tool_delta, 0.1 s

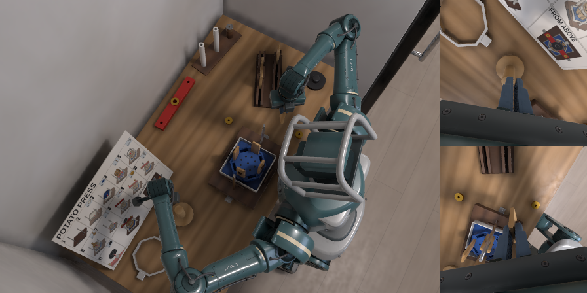R 186 1385 634, 0 100 2, 99 0 11, 8. L -216 1455 313, 1 100 -1, -1 1 100, 5. Base. Camera 1607, -3 94 34, 100 3 0

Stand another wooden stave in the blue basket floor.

R452471478500499494498 L500500500500500500503 B500500500
